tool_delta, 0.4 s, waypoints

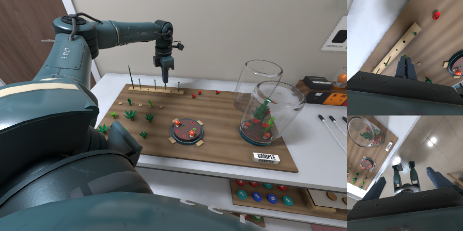R 334 23 116, 0 100 0, 68 0 -73, 110. L -39 368 620, 0 100 1, 38 0 -93, 4. Base. Head 47 44. Camera 1297, 0 70 72, 100 0 0

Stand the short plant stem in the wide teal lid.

R500500500 L507589487499500488501 B500500500
